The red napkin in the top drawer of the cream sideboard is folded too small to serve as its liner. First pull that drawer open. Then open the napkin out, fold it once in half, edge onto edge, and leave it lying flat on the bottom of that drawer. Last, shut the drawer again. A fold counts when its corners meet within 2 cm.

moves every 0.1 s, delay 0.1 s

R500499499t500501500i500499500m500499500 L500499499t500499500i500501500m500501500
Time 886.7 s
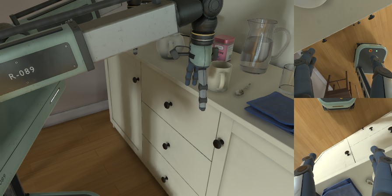C530 R536585400500600500496500600126t500425646i512574647m488574647e513529390 L486584510500600500504500400126t500575645i512426647m488426647e468529493

R499500501t500512500i500488500m500488500 Lt500488500i500512500m500512500
R498501504500499499500
R495504509500498498500t500511499i500489499m500489499 Lt500489500i500511500m500511500
R492507515500496496500t500507499i500490499m500490499 Lt500492499i500511499m500511499
R489511521500495495500t500506500i500489500m500489500 L500499500t500494500i500511500m500511500
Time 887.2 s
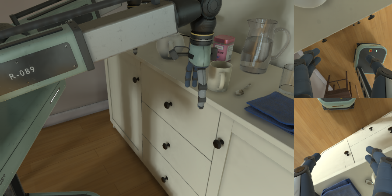C530 R535585402501600500495500600106t500438646i512561647m488561647e511530392 L486584510500600500504500400107t500563646i512439647m488439647e468529493

R486514527500494494500t500506500i500488500m500488500 Lt500494500i500511500m500511500
R484516531500493493500t500506500i500488500m500488500 Lt500494500i500512500m500512500
R483517532501492493500t500507500i500488500m500488500 Lt500493500i500512500m500512500
R482517533501492492500t500508500i500488500m500488500 Lt500492500i500512500m500512500
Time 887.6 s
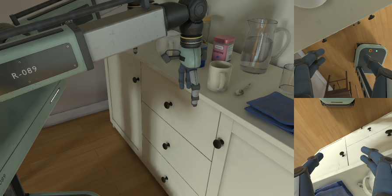C530 R531590411508600500488501599085t500445646i512547647m488547647e503534400 L486584510500600500504500400086t500555646i512452647m488452647e468529493

R482517533501492492500t500509500i500488500m500488500 Lt500492500i500512500m500512500
R482517533500493492500t500509500i500489500m500489500 Lt500491500i500512500m500512500
R483517533500493492500t500509500i500495500m500495500 Lt500491500i500512500m500512500
R483517533500492492500t500509500i500496500m500496500 Lt500491500i500511500m500511500
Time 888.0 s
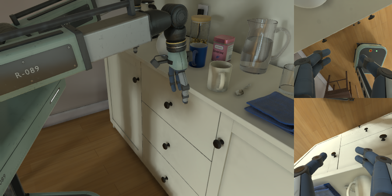C530 R525596421516599501480502598062t500455646i512534647m488534647e494539407 L486584510500600500504500400063t500546646i512466647m488466647e468529493

R483517533501492493500t500511500 Lt500489500i500505500m500505500
R482518533501492493500t500503499i500495499m500495499 Lt500488500i500504500m500504500
R482517533501492493500t500515497i500486497m500486497 Lt500488500
R482518533501492492500t500505499i500496499m500496499 Lt500496499i500505499m500505499
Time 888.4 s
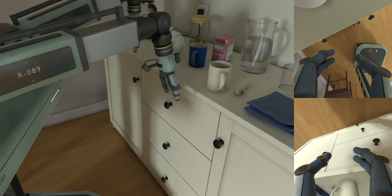C530 R520602434525597503471504595046t500465645i512528646m488528646e486545415 L486584510500600500504500400041t500532646i512474647m488474647e468529493

R483517533500492492500t500516497i500490498m500490498 Lt500486496i500513497m500513497
R483517533500492492500t500497502i500507502m500507502 Lt500494499i500504499m500504499
R483517533500493492500 Lt500486497i500508498m500508498
R483517533501493492500t500493502 Lt500503502i500493502m500493502
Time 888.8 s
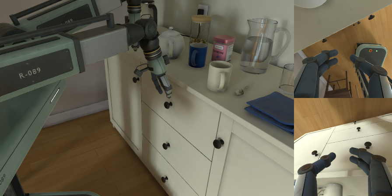C530 R514608444533594506463507593039t500471645i512527646m488527646e477551423 L486584510500600500504500400023t500521644i512481645m488481645e468529493

R482518533501492492500
R482518533501492493500
R482517533501492493500
R485518532500493493500 Li500499500m500499500
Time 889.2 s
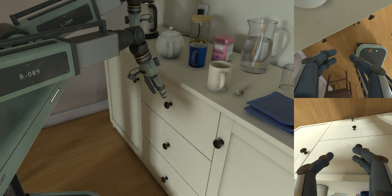C530 R510613454539591509457510590045t500468646i512531647m488531647e469557430 L486584510500600500504500400032t500525645i512476647m488476647e468529493

R488518531500493493500
R495521529500494494500
R502522526501495496500
R510523521501497497500
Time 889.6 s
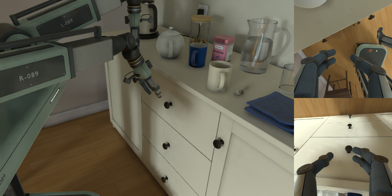C530 R507619464545588512451514586045t500468646i512531647m488531647e465564437 L486584510500600500504500400033t500526646i512475647m488475647e468529493

R515522517
R516519513
R514514509
R509508505
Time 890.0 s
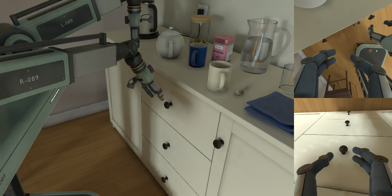C530 R511626470547587513450514586045t500468646i512531647m488531647e469570442 L486584510500600500504500400033t500526646i512475647m488475647e468529493

hold
R502501500
hold
hold
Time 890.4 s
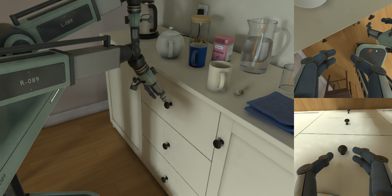C530 R513628471547587513450514585045t500468646i512531647m488531647e470571442 L486584510500600500504500400033t500526646i512475647m488475647e468529493

hold
hold
hold
R500498498 L500498498
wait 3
R501499500
R502501500
R503503501
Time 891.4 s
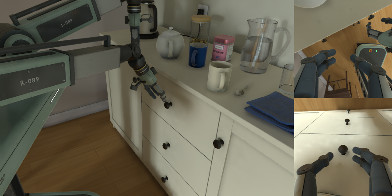C530 R513628471547587513450514586045t500468646i512531647m488531647e470571442 L486584510500600500504500400033t500526646i512475647m488475647e468529493

R506508501
R510512502
R514518504
R516521505
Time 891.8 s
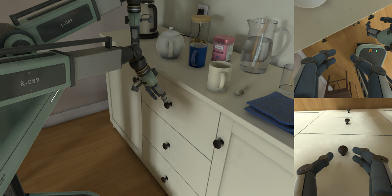C530 R515631471547587513450514586045t500468646i512531647m488531647e473574443 L486583510500600500504500400033t500526646i512475647m488475647e468529493

R516521505
R514519504
R511514503
R508510502
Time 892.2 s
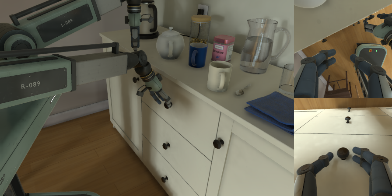C530 R520637473547587513450514586045t500468646i512531647m488531647e477580445 L486584510500600500504500400033t500526646i512475647m488475647e468529493

hold
hold
hold
Rt500506500i500494500m500494500
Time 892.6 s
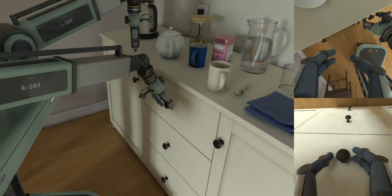C530 R521639473547587513450514586045t500468646i512531647m488531647e478581445 L486584510500600500504500400033t500526646i512475647m488475647e468529493

Rt500512500i500488500m500488500
Rt500512500i500487500m500487500
Rt500512500i500488500m500488500
Rt500508497i500493498m500495498
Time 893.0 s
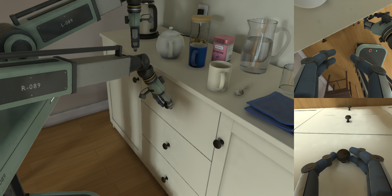C530 R521639473547587513450514586027t500477646i512523648m488519647e478581445 L486583510500600500504500400033t500526646i512475647m488475647e468529493

Rt500521490i500483493m500488494
Rt500532482i500474487m500480489
Rt500532482i500473487
Rt500533483i500470487m500482493
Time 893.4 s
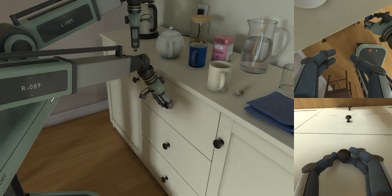C530 R522640473547587513451514586021t500480644i512523647m488514644e478581445 L486584510500600500504500400033t500526646i512475647m488475647e468529493

Ri500469487
hold
Rm500484494
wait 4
R497498500
R495498499
R490498496500499501500
R484498492499499502500
R475498487499500503500
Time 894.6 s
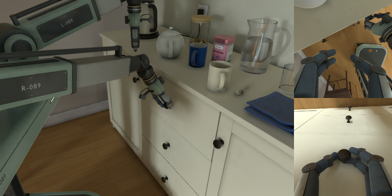C530 R520640472547588513450514586021t500480644i512523647m488514644e477581444 L486584510500600500504500400033t500526646i512475647m488475647e468529493

R466498482498500504500
R458498477497500505500i500468485m500485494
R452498474496500506500
R449498472496501507500
